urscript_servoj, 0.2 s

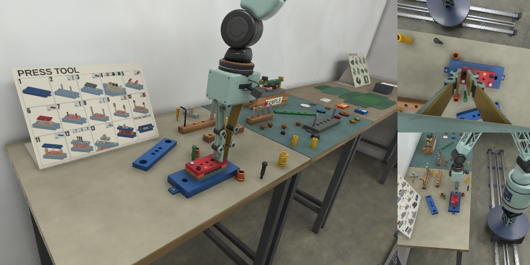R joints 3 28 122 1 30 -158, 646 -32 929, 0 1 -100, 43 90 1, 17. Torso joints 73. Base. Camera 492 622 1292, 30 -85 -42, -92 -38 10
servoj([0.0569, 0.4876, 2.1347, 0.0149, 0.5188, -2.7633])
rq_move(231)
set_torso([0.073])
set_base([0.000, 0.000, 0.0000])

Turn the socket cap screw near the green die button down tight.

servoj([0.0490, 0.4976, 2.1119, 0.0069, 0.5315, -2.7465])
set_base([0.000, 0.000, -0.0008])
